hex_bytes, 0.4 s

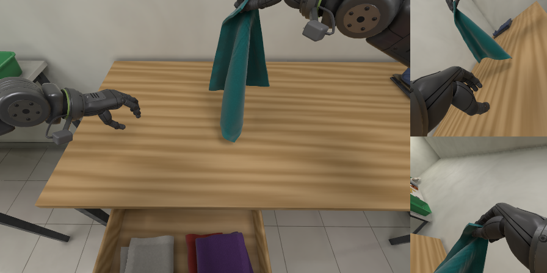R 72 132 425, -59 64 49, -49 -77 41, 0, tips 12 36 105, 18 44 106, 3 41 107, -11 38 102, -22 39 91. L -195 357 331, 23 95 20, -72 31 -62, 34, tips 12 -16 104, 17 -63 105, 3 -63 105, -10 -63 102, -23 -65 92. Base. Head 0 52. Camera 1319, 0 79 61, 100 0 0

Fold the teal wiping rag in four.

800800800800800800FFF80080080080080080080080080080080080080080080080080080080080080091B800800800800800800800800800800800800800800800800800800800800
